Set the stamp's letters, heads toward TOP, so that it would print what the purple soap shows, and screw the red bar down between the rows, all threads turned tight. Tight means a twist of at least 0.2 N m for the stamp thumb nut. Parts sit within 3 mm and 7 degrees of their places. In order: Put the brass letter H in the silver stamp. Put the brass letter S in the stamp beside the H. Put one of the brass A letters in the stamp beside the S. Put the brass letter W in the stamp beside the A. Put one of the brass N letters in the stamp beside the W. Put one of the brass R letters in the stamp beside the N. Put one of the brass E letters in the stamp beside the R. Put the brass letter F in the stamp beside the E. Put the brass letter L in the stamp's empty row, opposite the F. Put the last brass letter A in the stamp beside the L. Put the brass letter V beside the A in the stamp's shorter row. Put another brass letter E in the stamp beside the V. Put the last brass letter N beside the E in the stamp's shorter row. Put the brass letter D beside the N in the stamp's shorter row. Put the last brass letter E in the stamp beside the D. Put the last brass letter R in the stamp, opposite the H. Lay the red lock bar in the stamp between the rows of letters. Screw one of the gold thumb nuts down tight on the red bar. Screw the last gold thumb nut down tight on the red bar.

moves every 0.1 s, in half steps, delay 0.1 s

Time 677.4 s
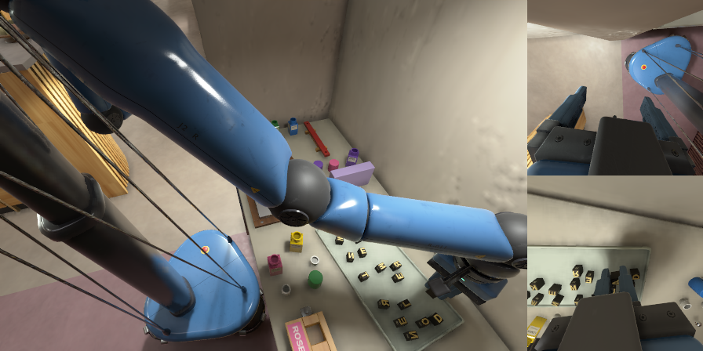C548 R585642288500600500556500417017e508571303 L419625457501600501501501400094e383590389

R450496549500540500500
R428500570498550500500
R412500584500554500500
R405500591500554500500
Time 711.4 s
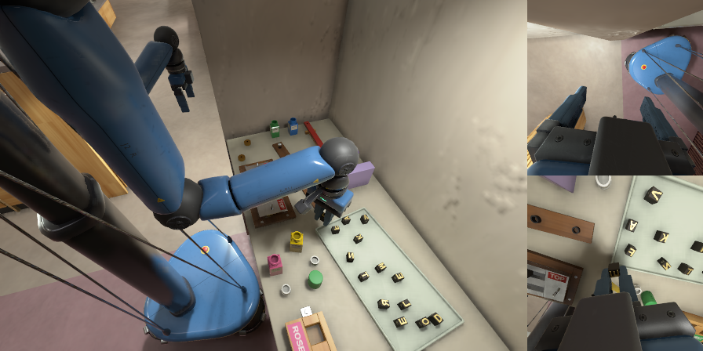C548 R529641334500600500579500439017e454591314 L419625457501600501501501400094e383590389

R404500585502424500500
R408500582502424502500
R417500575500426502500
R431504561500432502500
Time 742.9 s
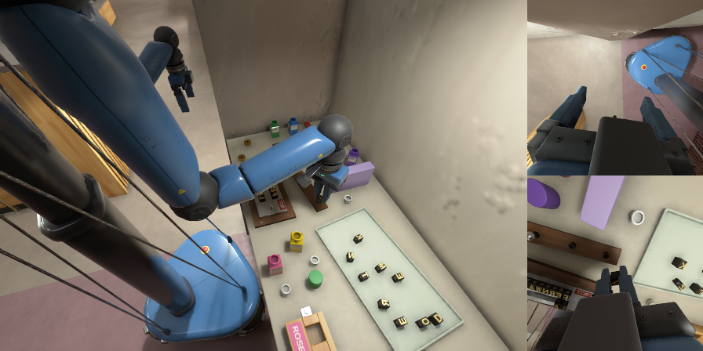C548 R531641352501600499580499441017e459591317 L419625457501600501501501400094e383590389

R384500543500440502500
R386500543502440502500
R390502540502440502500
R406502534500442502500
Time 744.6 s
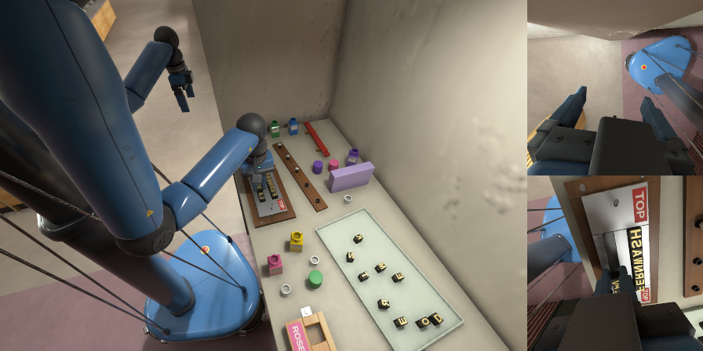C548 R488648367500600500597499525017e443590301 L419625457501600501501501400094e383590389

R500508498
R500510498
R500508498
R502506498
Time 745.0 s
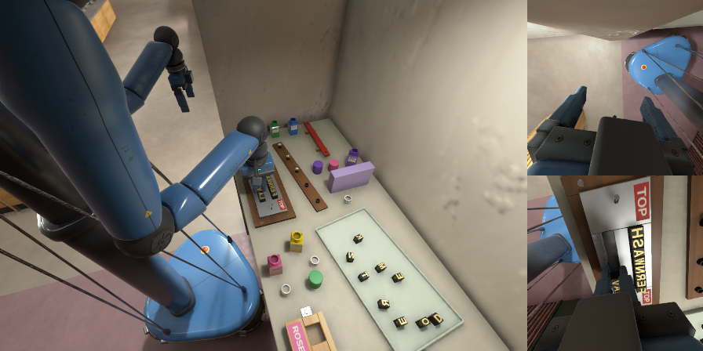C548 R488650366500600500597500525017e443590300 L419625457501600501501501400094e383590389

R502506498
R500504498
hold
hold
R500500500
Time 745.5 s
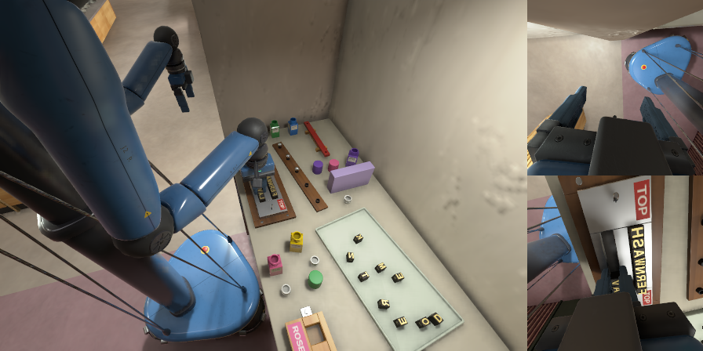C548 R488651366501600500597499525017e442590300 L419625457501600501501501400094e383590389

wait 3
R500500500500500500510
R500500500500500500506
hold
hold
R500496500
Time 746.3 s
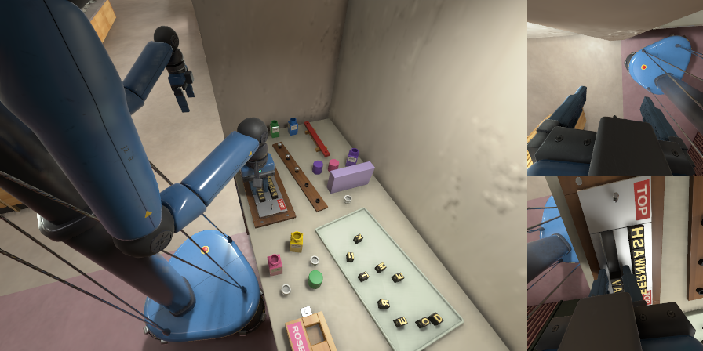C548 R488651366500600500597500525027e443590300 L419625457501600501501501400094e383590389

R500488498
R500480498
R503470496
R515468488
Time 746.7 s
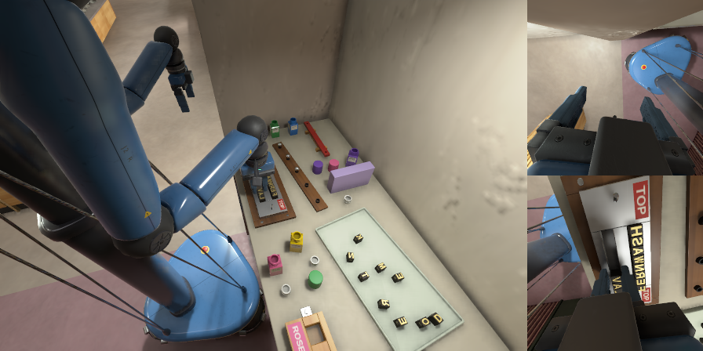C548 R488649366500600500597499525023e442590300 L419625457501600501501501400094e383590389

R535480473
R557494455
R581498437
R595500425
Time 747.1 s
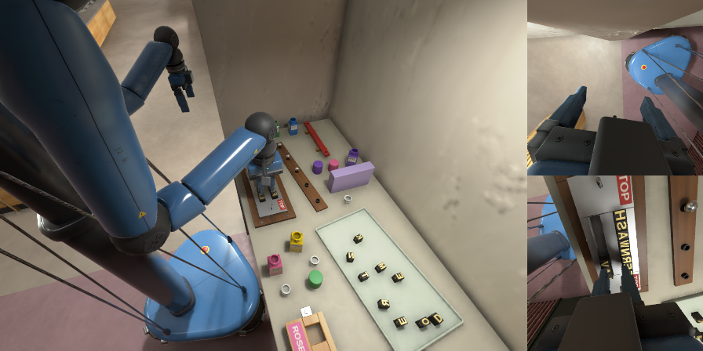C548 R496644360500600500597500525023e441590302 L419625457501600501501501400094e383590389

R603500420
R605500418
R604498416
R606498416
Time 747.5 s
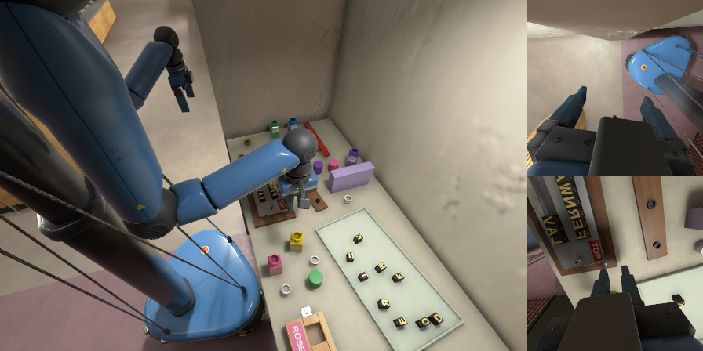C548 R517644343500600501597500525023e444591310 L419625457501600501501501400094e383590389

R606500416498498498500
R607500418
R607498418
R606498416
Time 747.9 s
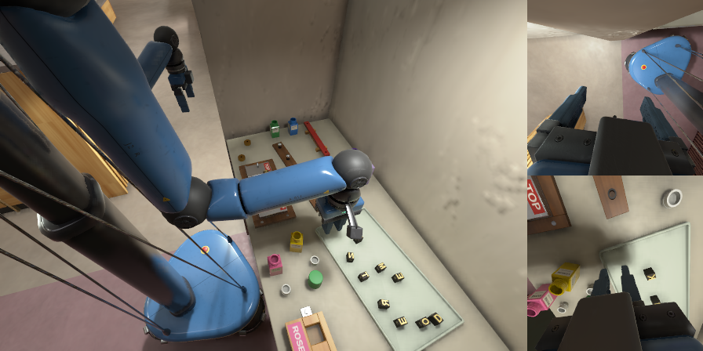C548 R540644325500600501597500526023e461591315 L419625457501600501501501400094e383590389

R605498418
R599498423
R586500435
R566506449
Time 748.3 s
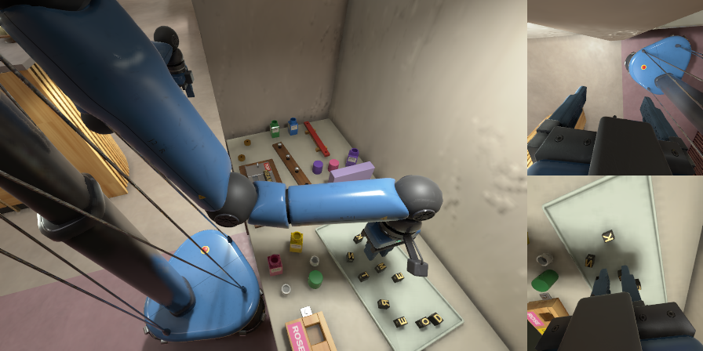C548 R562644307500600501597500526023e482586312 L419625457501600501501501400094e383590389

R539512471
R517512488
R504506498
hold
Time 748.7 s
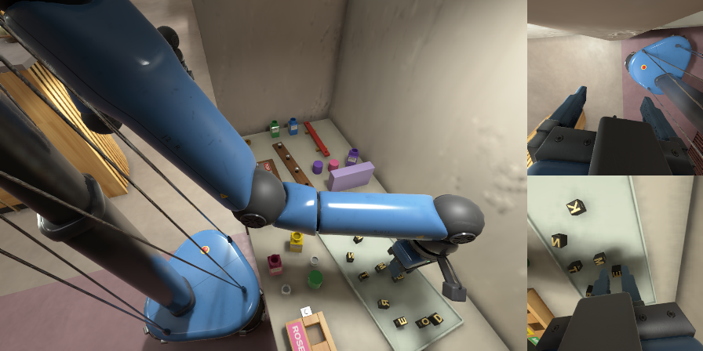C548 R572647299500600500597500526023e492582309 L420625457501600501501501400094e383590389

hold
hold
R502506500
R502512500
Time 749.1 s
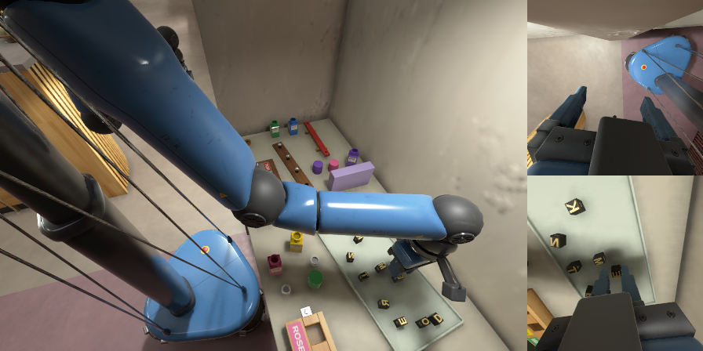C548 R572647299501600500597499526023e492582309 L419625457501600501501501400094e383590389

R502518500
R500522500
R500520500
R500516500500500500477
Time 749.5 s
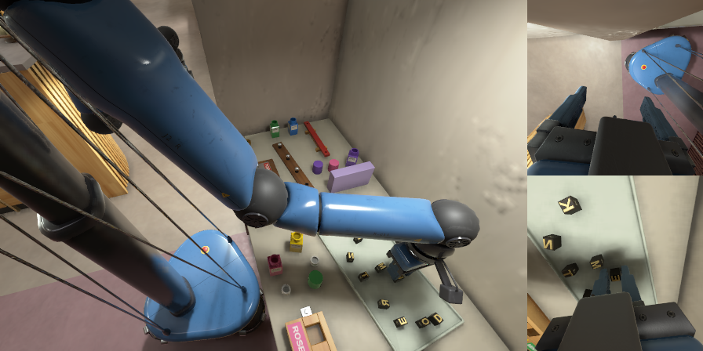C548 R572651299501600500597500526023e493581309 L419625457501600501501501400094e383590389

R500508500
hold
hold
hold
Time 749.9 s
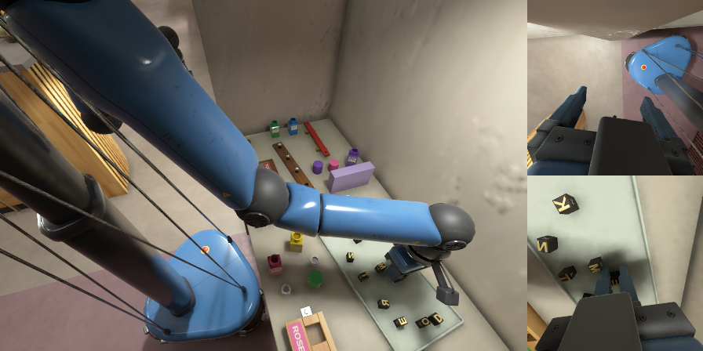C548 R572653299500600500597500526017e494581309 L419625457501600501501501400094e383590389

R500492500
R500482500
R498464502
R495450505
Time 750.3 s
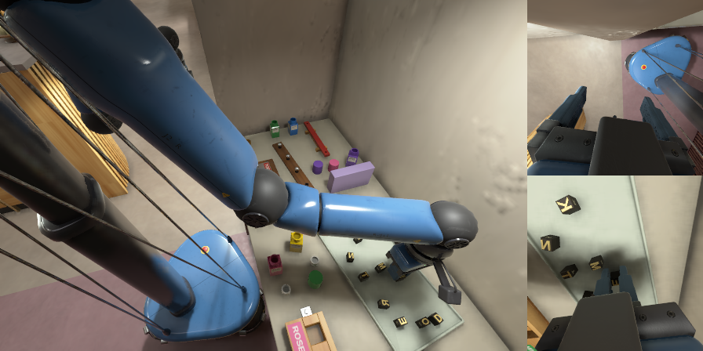C548 R572650299501600500597499526017e493581309 L419625457501600501501501400094e383590389

R483454512
R469468526
R445486545
R423496562
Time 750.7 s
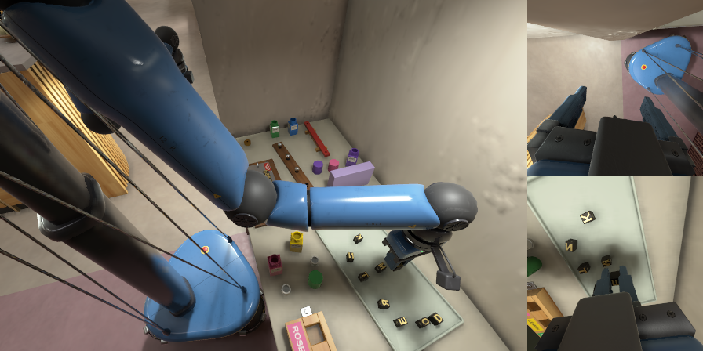C548 R567641303501600500597499526017e488583310 L419625457501600501501501400094e383590389

R411500574
R405500581500500502500
R401500581
R403500581
